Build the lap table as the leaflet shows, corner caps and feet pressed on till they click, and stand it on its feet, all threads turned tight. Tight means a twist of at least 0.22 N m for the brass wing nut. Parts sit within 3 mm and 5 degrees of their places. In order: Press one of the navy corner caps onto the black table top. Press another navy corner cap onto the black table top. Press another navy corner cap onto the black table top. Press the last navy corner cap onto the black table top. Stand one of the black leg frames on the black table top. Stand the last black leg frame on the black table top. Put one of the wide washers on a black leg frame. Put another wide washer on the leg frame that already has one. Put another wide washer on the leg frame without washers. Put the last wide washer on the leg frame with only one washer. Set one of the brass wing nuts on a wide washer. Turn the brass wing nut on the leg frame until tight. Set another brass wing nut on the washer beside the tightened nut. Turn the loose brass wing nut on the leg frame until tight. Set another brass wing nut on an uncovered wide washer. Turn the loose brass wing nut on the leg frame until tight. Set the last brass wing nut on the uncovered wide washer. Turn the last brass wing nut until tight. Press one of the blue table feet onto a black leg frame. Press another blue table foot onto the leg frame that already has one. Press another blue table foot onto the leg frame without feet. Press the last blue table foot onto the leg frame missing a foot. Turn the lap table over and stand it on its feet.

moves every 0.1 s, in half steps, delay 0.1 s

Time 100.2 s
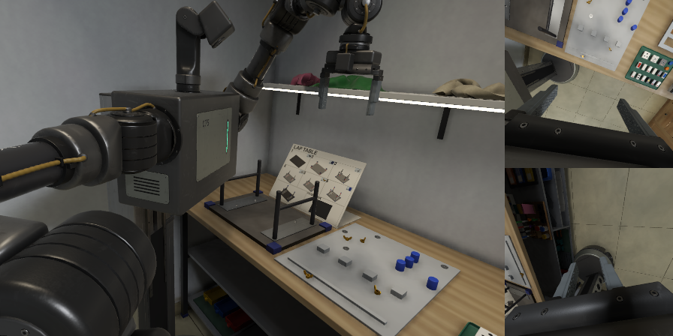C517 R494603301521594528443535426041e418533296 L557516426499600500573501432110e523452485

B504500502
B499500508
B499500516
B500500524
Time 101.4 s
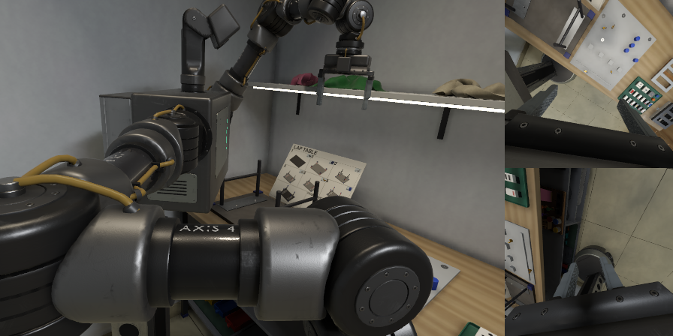C517 R538603320513594533466535413041e465533294 L561515458500600500589500455110e516452504

R501498504 B500500578
B500500581
B500500581
B500500584
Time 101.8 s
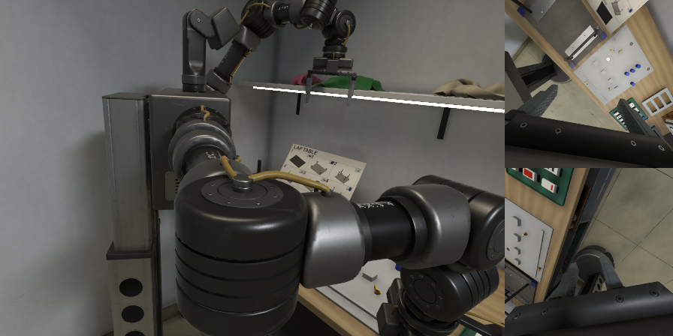C517 R567603345505594535487535407041e501533302 L557516485500600500597500477110e503452518

B500500585
B500500586
B500500584
B500500583
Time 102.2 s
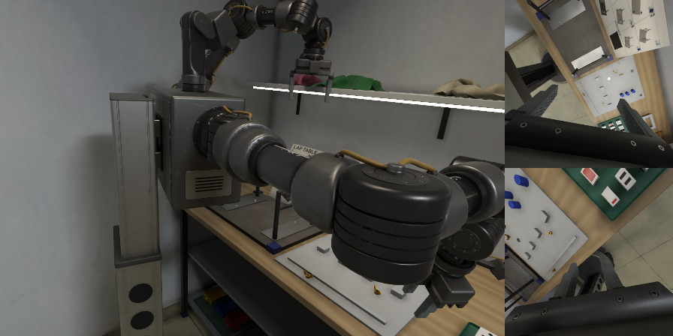C517 R590603378496594535511535407041e537533320 L546516511500600500600500503110e485452530

B500500580
B500500578
B500500574
B500500571
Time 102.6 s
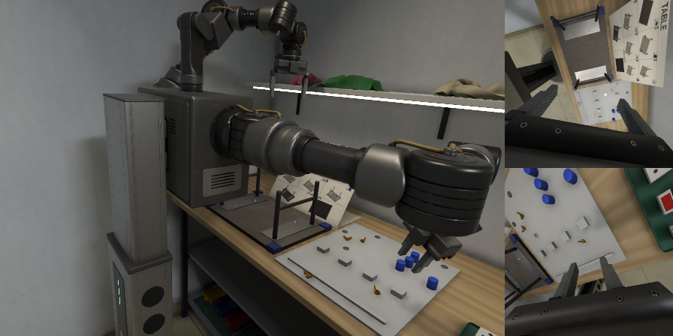C517 R604603413488594533533535412041e567533345 L530516532500600500597500526110e466452536

B500500565
B500500561
B500500554
R501500497 L501498497 B500500548
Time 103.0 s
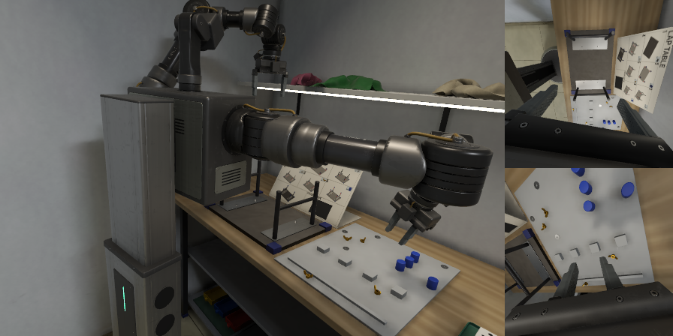C517 R609603444482594530549535420041e586533370 L514516546500600500590500544110e450452538

B500500540
R501500497 B500500533
B500500526
B500500519
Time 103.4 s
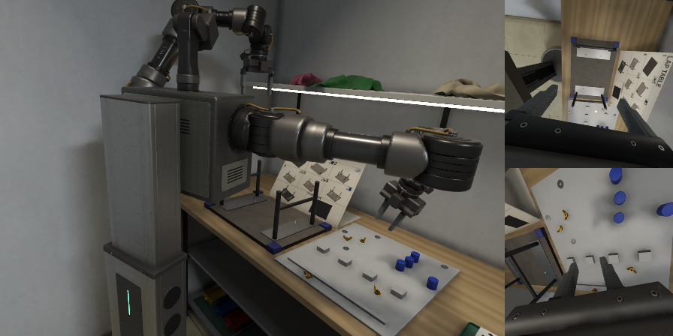C517 R609603462479594527558535426041e596533388 L503515553500600500584500554110e439452537

R499500498 L502500499 B500500511
R499500496
hold
hold
